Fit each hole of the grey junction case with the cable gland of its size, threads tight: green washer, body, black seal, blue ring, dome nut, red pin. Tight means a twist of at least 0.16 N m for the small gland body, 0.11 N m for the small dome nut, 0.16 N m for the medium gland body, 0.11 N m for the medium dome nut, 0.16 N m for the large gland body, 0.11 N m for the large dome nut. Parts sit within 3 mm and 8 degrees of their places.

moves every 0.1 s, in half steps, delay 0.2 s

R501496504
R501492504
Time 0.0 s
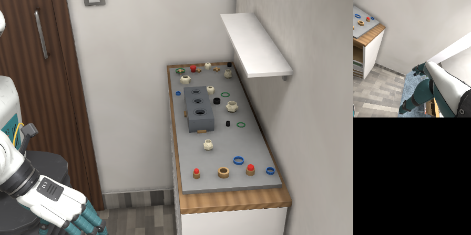C533 R442650381500600500599500484096t515488623i521606624m504606625r487607622l472604602e350603346

R499484504e497496497
R499472504e496478499
R499458504500500498500e494458501
R499448504e493442506
R499440504e492434508
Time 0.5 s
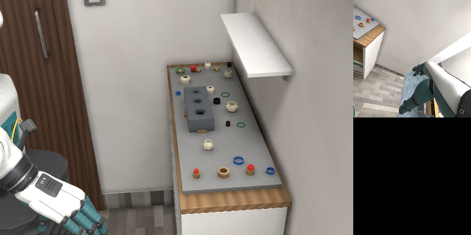C533 R442646381500600500599500484096t515488623i521606624m504606625r487607622l472604602e349600347

R499440504e492430510
R501442504e494434508
R503448503e495440505
R502450501e497446503
R500450502e497448503
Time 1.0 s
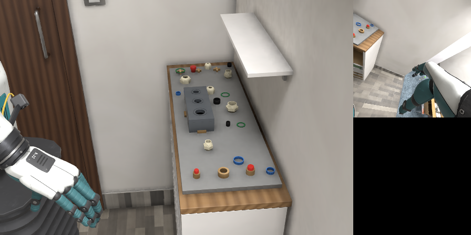C533 R442633382500600500599500484096t515488623i521606624m504606625r487607622l472604602e347582350

R501450504e497448503
R501452504e499450502
R503456503e500452500
R503454503e500454498
R502452501e500452500
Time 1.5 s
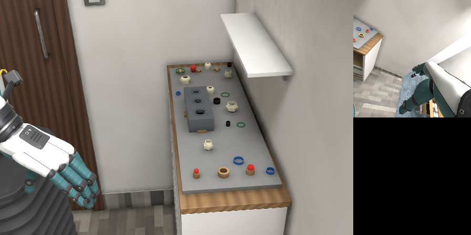C533 R442621382500600500599500484096t515488623i521606624m504606625r487607622l472604602e346566353

R500452502e500452498
R501452504e500450498
R503448503e500448500
R503450503e500450498
R503450503e500452498
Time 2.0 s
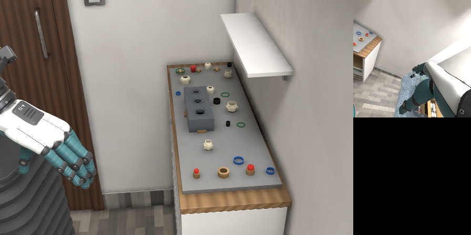C533 R442610382501600500599500484096t515488623i521606624m504606625r487607622l472604602e346552354

R501452504e501456496
R502456501e501458494
R502466501e504466491
R503478503500500502500e502480491
hold
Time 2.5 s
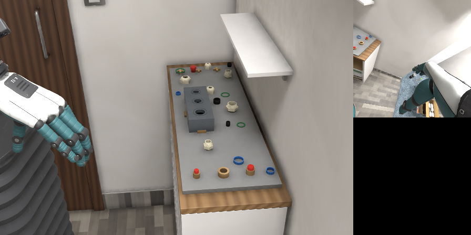C533 R442599381501600500599499484096t515488623i521606624m504606625r487607622l472604602e346539355

hold
hold
R500494502
hold
hold
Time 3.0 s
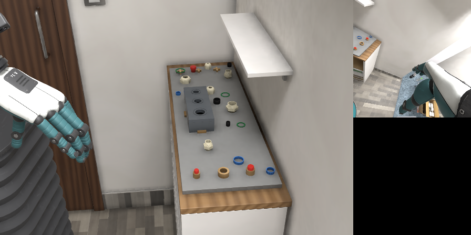C533 R442598382500600501599500484096t515488623i521606624m504606625r487607622l472604602e347535354

hold
R503496503
R503498503
R503500505502500500500
R503502505504500499500
R503502505506500499500
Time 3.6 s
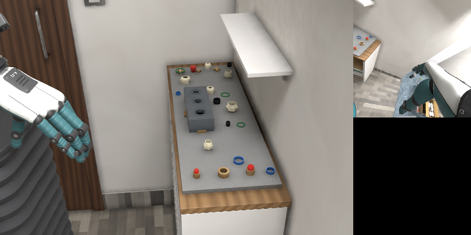C533 R442598381500600500599500484096t515488623i521606624m504606625r487607622l472604602e347535355

R505504505506502499500
R506504507508502498500
R506506509508502498500
R506508509510502498500
R506510509512502499500
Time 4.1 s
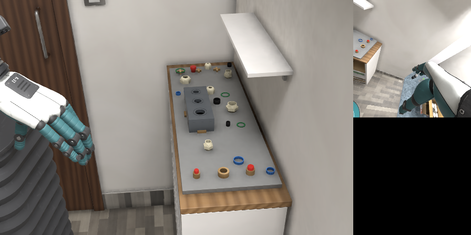C533 R443599382501600506599500484096t515488623i521606624m504606625r487607622l472604602e347538352

R508512508512502499500
R509514510514502499500
R509514512514502497500
R509514512516502496500
R509516514516502498500
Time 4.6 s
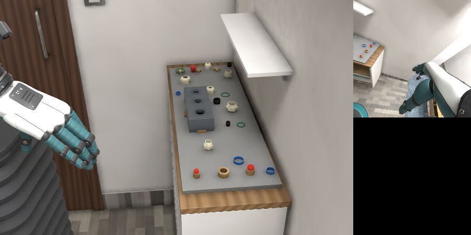C533 R445603384502599516598501482096t515488623i521606624m504606625r487607622l472604602e348545348

R509518514518504498500
R512518516520504499500
R512518518522504499500
R513518520524504498500
R512518524526506498500
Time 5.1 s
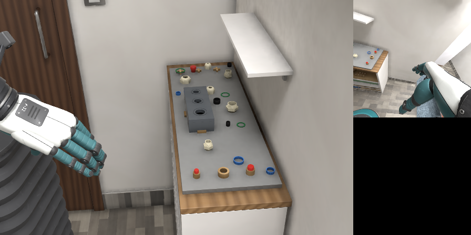C533 R447608388505595531598502480096t515488623i521606624m504606625r487607622l472604602e349556343

R511516528531508499500
R512512534535510500500
R511506540542510503500
R512496544550512505500
R514482552563516508500
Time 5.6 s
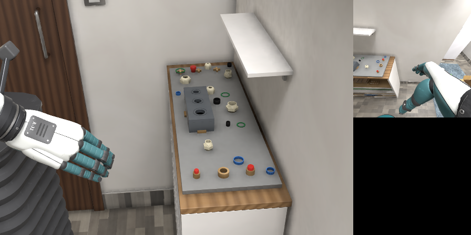C533 R449612394508584553596507475096t515488623i521606624m504606625r487607622l472604602e351571339

R513462557577520513500
R513442555586520517500
R513428546589520521500
R513420532588518525500
R513418520586516527500e504552509
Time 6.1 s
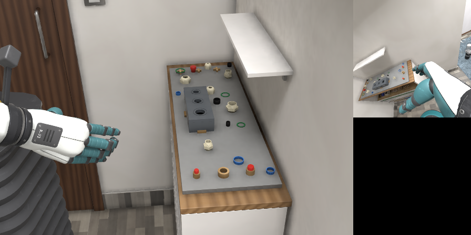C533 R451602407513541590590533473096t515488623i521606624m504606625r487607622l472604602e352589339

R514414507587512529500e506546509
R516418496585510532500e504540507
R517418484586508534500e505544511
R519424475586506536500e507544511
R521426464589502537500e507544511
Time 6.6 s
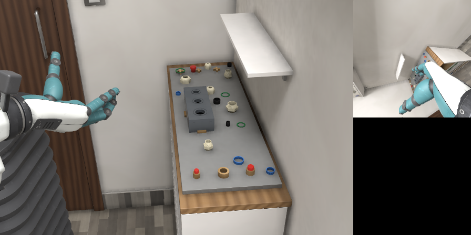C533 R454580409522475594576565499096t515488623i521606624m504606625r487607622l472604602e353601340

R523434456589500539500e507542513
R524442445591496540500e505540513
R525452441591492540500
R528464434594490544500
R531474431594486544500
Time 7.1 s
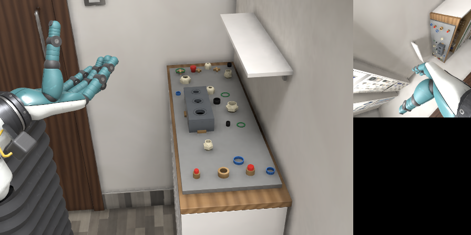C533 R459563396539427556552568551096t515488623i521606624m504606625r487607622l472604602e354610343

R533488431594482544500
R533500431594478544500
R536512432596474543500
R537524438596470543500
R536534444598466541500
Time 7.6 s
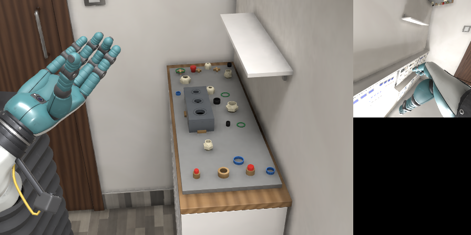C533 R467559377565424502522522595096t515488623i521606624m504606625r487607622l472604602e357620347

R538544452598464541500
R539552462600460541500
R539556473599456539500
R537560483601454536500e510534524
R536564496600452534500e509530522
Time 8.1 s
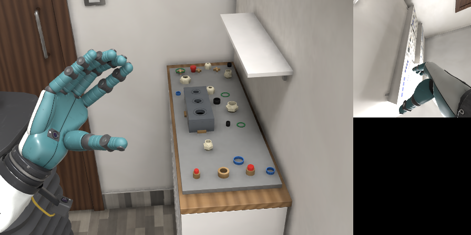C533 R477571363590463478498446584096t515488623i521606624m504606625r487607622l472604602e359629352

R533566509600448532500
R531564518599446530500
R527560527601444528500e510528524
R523554538600442526500
R519548545600440524500
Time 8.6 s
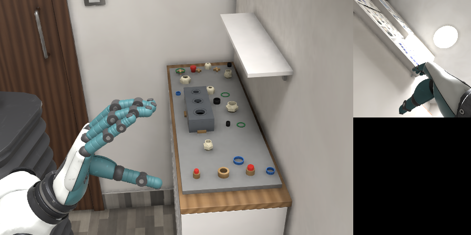C533 R485588364600499506499401513096t515488623i521606624m504606625r487607622l472604602e362639360

R516542552600438522500
R511534557599436520500
R508524562601436520500e507520521
R505516565599436518500
R501508566594436515500
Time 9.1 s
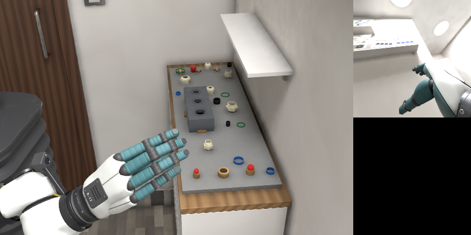C533 R488599377584490554530425440096t515488623i521606624m504606625r487607622l472604602e365647368

R497502566589434514500
R493496569581434512500
R487490575566434509500
R476492584536438504500
R466500586488454494500
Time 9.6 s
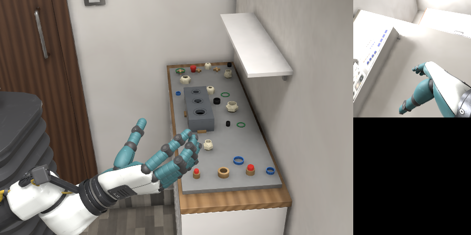C533 R487600393551449569573484433096t515488623i521606624m504606625r487607622l472604602e368651375

R462514576442474481500
R465536561410492467500
R472562548393502461500
R481584535389504462500
R493592524398502468500
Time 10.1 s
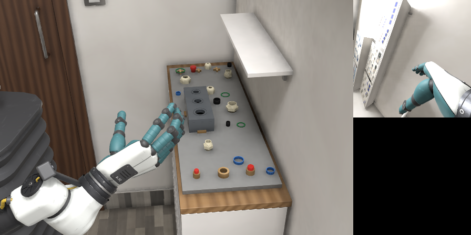C533 R478605411526469591585462463096t515488623i521606624m504606625r487607622l472604602e369651374

R503588514417500480500
R510578508434500491500
R515572501445502500500
R516564496452504505500
R517558492459506508500
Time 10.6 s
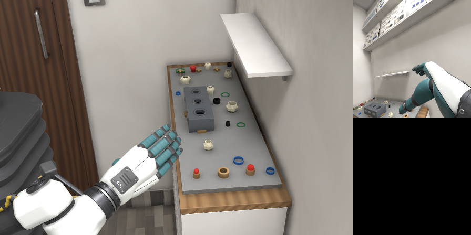C533 R478628415526532591574433502096t515488623i521606624m504606625r487607622l472604602e371650374

R518554490461508511500
R517550486464510512500
R517548484466510514500
R514542480468512513500
R513540478471514515500
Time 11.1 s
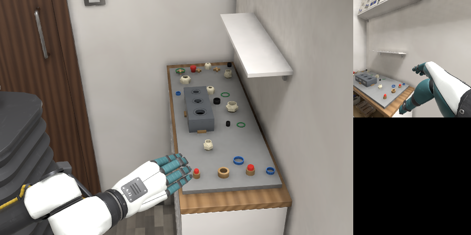C533 R482644411527562574580443519096t515488623i521606624m504606625r487607622l472604602e375653380

R511536475471514515500
R510534473473516516500
R508532472473516516500
R506528472475518516500
R504524472477518516500
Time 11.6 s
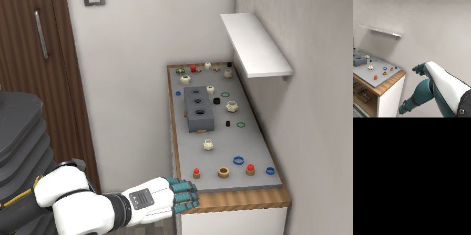C533 R485655404525580554589459520096t515488623i521606624m504606625r487607622l472604602e379655386

R501520471479518515500
R500518471479518515500
R498516472481518515500
R496512472481518515500
R494510473482518512500
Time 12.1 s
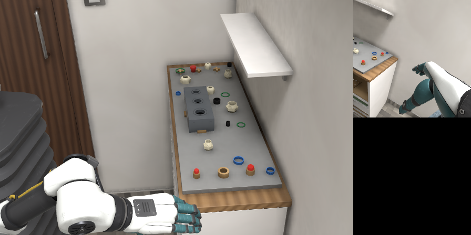C533 R486661396520592535596474512096t515488623i521606624m504606625r487607622l472604602e383657392

R492506475484518512500
R492506475484518512500
R491502478486518511500
R489502480486518511500
R489500480488518511500
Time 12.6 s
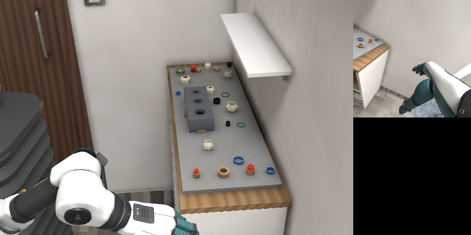C533 R484664388514597520599486500096t515488623i521606624m504606625r487607622l472604602e385657397

R490500482488518511500
R488498484490516510500
R489496486490514509500
R489496486492514508500
R489496488491512506500
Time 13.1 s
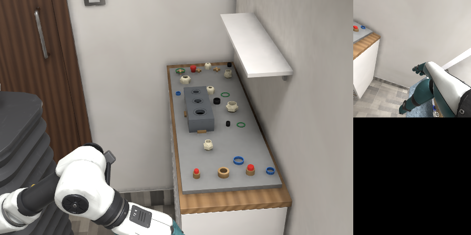C533 R481665383507599510599494486096t515488623i521606624m504606625r487607622l472604602e388658401

R490496490493512506500
R490496492495510505500
R490496494495510505500
R490496494495508505500
R493494496495508503500
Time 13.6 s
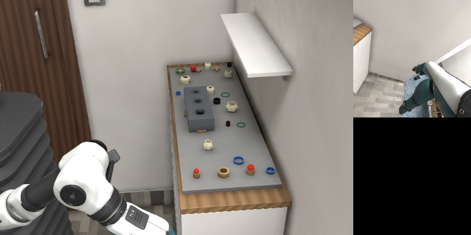C533 R479665379503600504597498477096t515488623i521606624m504606625r487607622l472604602e389658404

R493494497497506503500
R494496499
R496496499499504502500
hold
hold
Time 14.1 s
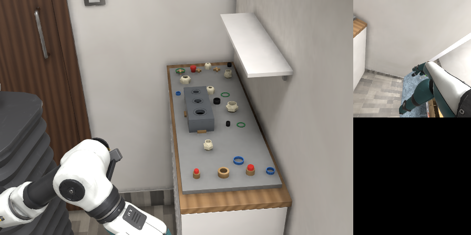C533 R477665378500600501596500472096t515488623i521606624m504606625r487607622l472604602e390658405

hold
hold
hold
R497494505
hold
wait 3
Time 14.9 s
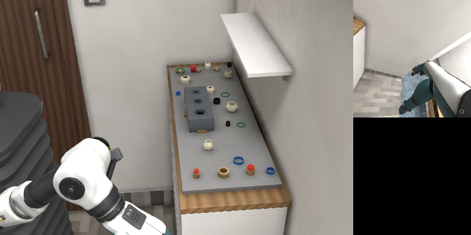C533 R477664378500600500596500471096t515488623i521606624m504606625r487607622l472604602e390658406

B502505505
B504513513
B507522522
B510530530
R504496509 B512538537
B514546544
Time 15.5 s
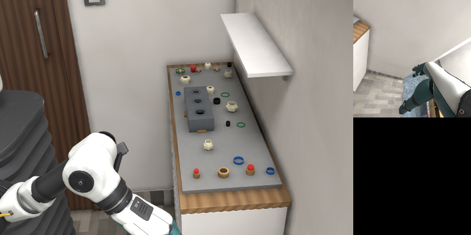C533 R482664386500600501597500474096t515488623i521606624m504606625r487607622l472604602e395658412

B516553552
B517558558
B517562561
B518566565
B519568567
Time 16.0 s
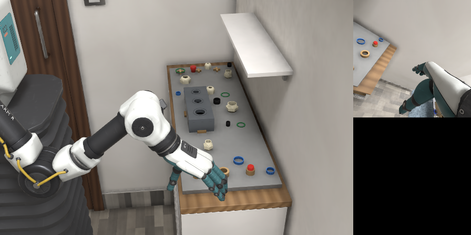C533 R505664432500600500600500491096t515488623i521606624m504606625r487607622l472604602e414658442

B519569569
B520570569
B520570569
B519568566
B518564563
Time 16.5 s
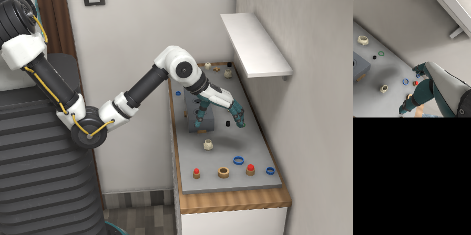C533 R522664501500600500599500515096t515488623i521606624m504606625r487607622l472604602e432658489

B517559559
B515552552
B513547546
B512540540
B510532532
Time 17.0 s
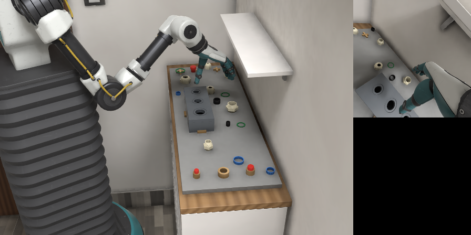C533 R523664568500600500593501537096t515488623i521606624m504606625r487607622l472604602e438658535

B508524524
B505515514
B502506506
hold
hold
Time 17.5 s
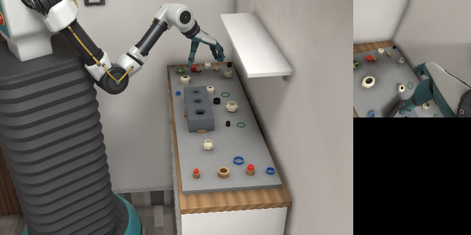C533 R518664599500600500589500546096t515488623i521606624m504606625r487607622l472604602e437658557

hold
hold
hold
hold
hold
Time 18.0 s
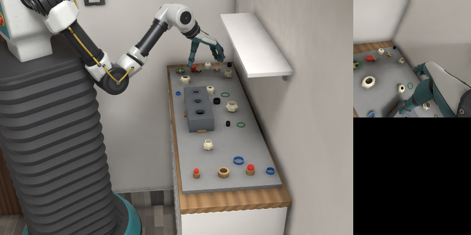C533 R518664599500600500589500546096t515488623i521606624m504606625r487607622l472604602e437658558

hold
hold
Ri499500500m500493500r500499500
Ri497500500m500467494r500480501l501492504
R497496503i495500500m501445473r501448487l503463506
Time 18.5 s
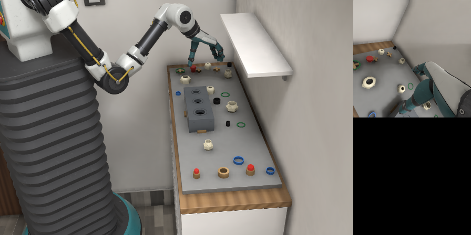C533 R518664599500600500589500546096t515488623i521606624m504606625r487607622l472604602e437658558

Rm502450457r502438457l507439486
Ri497500500m502474462r502460448l506448460
Rr502488462l504475456
Rm500498493r501499488l500497475
Rm500500494r500500498l500500492
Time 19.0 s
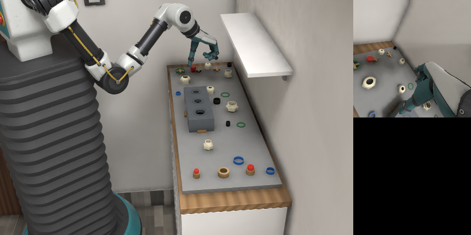C533 R518664599500600500589500546071t515488623i516604624m506545585r489540582l478542588e437658558

R498496500t500502501i500498501r500500498l501500498
R502492500r500500497l500500496
R509490496t500505501i500491501
R521498491t500513501i500488501r500500499
R532512487t500513501i500488498
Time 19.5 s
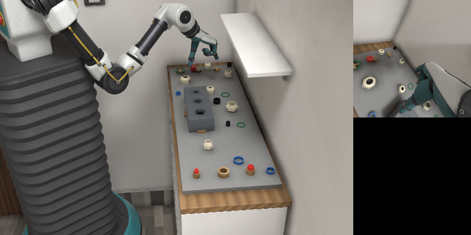C533 R518664599500600500589500546069t515489623i515603625m506544574r490540567l479538562e437657558

R541524482i500489490
R545532479500502500500i501487482
R545536479t500501497i501490485
R543540482500502498500t500505493i500497493
R539546483t500510485i500499499
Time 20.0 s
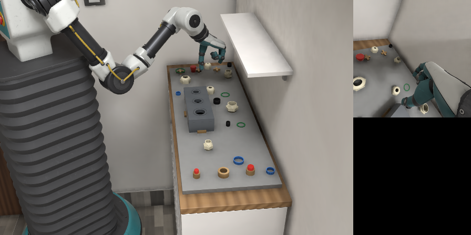C533 R526668596499600500589501546044t515504625i516581615m506544574r490540566l478539560e442655553

R532550487t500510484
R524554488t500508493i500497499
R519554492t500507503i501490497m500499498r500501498l501501498
R511552493t500501498i500500499m500499500r500501500l501500500
R505546497t500504496i500497499m500500499r500500499l501500500
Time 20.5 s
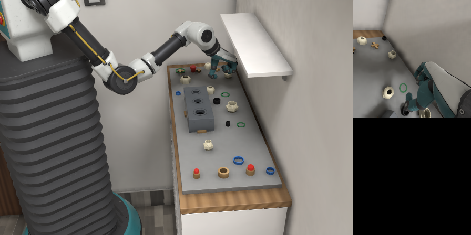C533 R536680592499600500589501545029t516516609i516576608m506544574r490540566l478539560e445654549

R501540498t500498495i499505502m500500501r500500501l500500501
R500532500
R498524500
R496518501
hold
